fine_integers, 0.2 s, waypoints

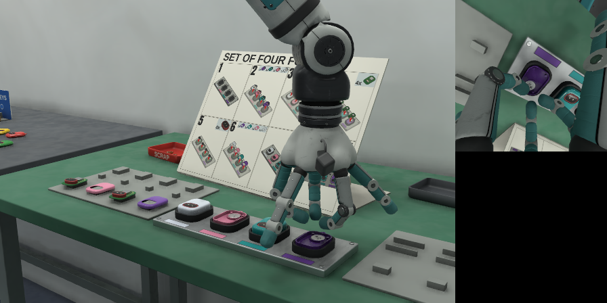R 337 -558 845, 0 0 -100, 62 79 0, 21, tips 0 -18 132, 113 -36 129, 11 15 133, -11 15 133, -112 -36 129. Base. Camera -388 -700 1138, 90 35 -24, 36 -93 -1
33652,-55762,84549,10243,29650,12,2131,0,-1808,13215,11286,-3639,12917,1141,1516,13266,-1088,1547,13290,-11229,-3649,12945,0,0,0

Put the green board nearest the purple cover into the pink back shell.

35419,-49619,85699,10334,29699,-8,2134,0,-1790,13215,11293,-3642,12964,1102,1545,13314,-1079,1686,13314,-11226,-3665,12969,-20,1,0
